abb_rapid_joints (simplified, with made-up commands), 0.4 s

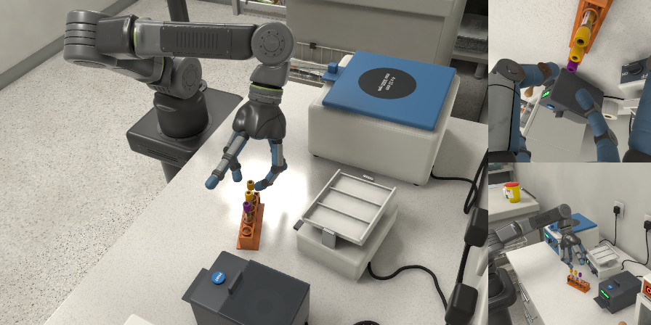R joints -88 -48 -78 105 103 -97 -154, 407 -284 1035, 0 -51 -86, 99 -14 9, 32, tips 0 -27 145, 113 0 130, 0 22 145, -113 0 130. Camera 723 -769 1628, -40 61 -69, 87 48 -9
MoveAbsJ [-88.4,-48.3,-78.2,105.2,103.5,-97.3,-154.3], v10, fine, tool0;
g_MoveTo 32.5;
Set_thumb [0.0,-26.9,145.5];
Set_index [113.2,0.0,130.4];
Set_middle [0.0,21.6,144.7];
Set_ring [-113.2,0.0,130.4];

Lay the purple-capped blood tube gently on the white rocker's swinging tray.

MoveAbsJ [-88.9,-51.0,-79.3,106.5,99.4,-97.5,-163.2], v50, fine, tool0;
g_MoveTo 36.3;
Set_thumb [0.0,-26.7,146.4];
Set_index [111.8,0.0,131.8];
Set_middle [0.0,25.6,146.5];
Set_ring [-111.8,0.0,131.8];
